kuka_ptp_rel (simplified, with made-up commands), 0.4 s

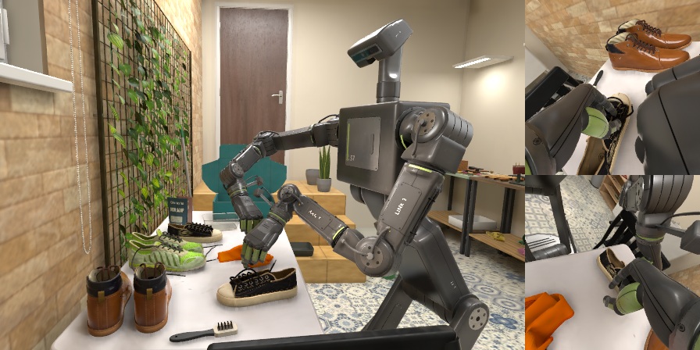R joints 75 52 -99 102 114 -56 -73, 379 -156 125, 0 0 -100, -33 94 0, 7, tips 15 31 124, 15 63 126, 7 44 74, -10 40 66, -21 39 60. L joints 21 -2 -59 101 -22 -102 95, 417 -50 92, 17 -23 -96, -80 -61 0, 2, tips 15 -34 124, 16 -59 125, 6 -43 74, -10 -40 66, -21 -39 60. Torso joints 452. Base. Camera 643 811 467, -29 -95 -13, -96 29 2

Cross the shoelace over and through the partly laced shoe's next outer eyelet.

R: GRIP(17.1)
R: SET_thumb({thumb_x -1.3, thumb_y -9.4, thumb_z 2.1})
R: SET_index({index_x -1.2, index_y 11.6, index_z 2.4})
L: PTP_REL {A1 -0.07, A2 0.17, A3 0.07, A4 0.20, A5 0.03, A6 0.01, A7 -0.06}
L: GRIP(2.4)
